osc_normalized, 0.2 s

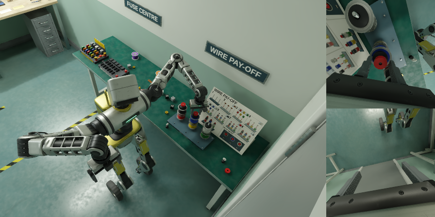R 296 -274 437, 0 0 -100, 0 100 0, 110. L 246 441 183, 0 0 -100, -61 -80 0, 45. Base. Camera 712 -396 1315, -44 47 -77, 70 72 4

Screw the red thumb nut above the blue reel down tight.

[0.000, 0.000, 0.000, 0.000, 0.000, 0.000, -1.00, 0.001, 0.000, -0.003, 0.000, 0.000, 0.640, 0.18, 0.000, 0.000, 0.000]
